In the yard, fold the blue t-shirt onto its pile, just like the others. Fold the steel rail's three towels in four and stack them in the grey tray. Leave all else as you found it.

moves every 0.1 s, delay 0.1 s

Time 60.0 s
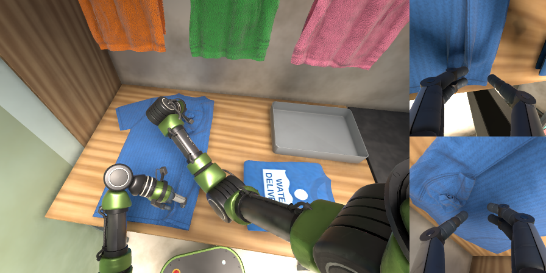C554 R470668393491595529443519420034t500474646i512525647m488526647e517639297 L474673303530595496594470486035t500526645i512475647m488475647e443656227 E488554

R489496506502514522500 L502499498500501502500
R489495506502515522500 L501499498500501502500
R490495506501514521500 L501499498500501502500
R491494506501515521500
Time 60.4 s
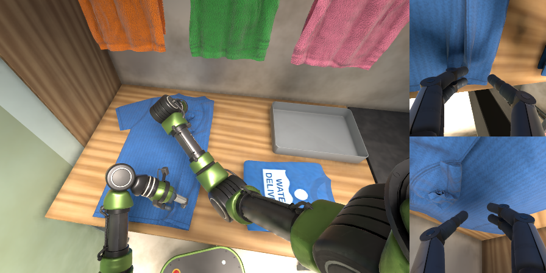C554 R465667395473590534428505431034t500474646i512525647m488526647e518639297 L474672303527596496595473485035t500526645i512475647m488475647e442656227 E488554

R492493506501515521500 L501499498501501502500
R493492507500516521500
R493491508500516520500 L502499498501501502500
R494490508500516520500
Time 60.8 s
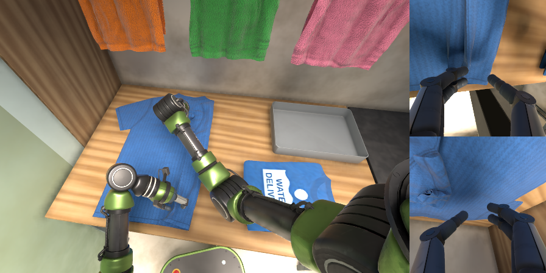C554 R462665397459582541418487444034t500474646i512525647m488526647e520640297 L474672302525597496595474484035t500526645i512475647m488475647e442656227 E488554

R496490508500516520500 L502499498500501502500
R498490508500516520500
R500490508500516520500 L501499498500501502500
R502489509499516520500
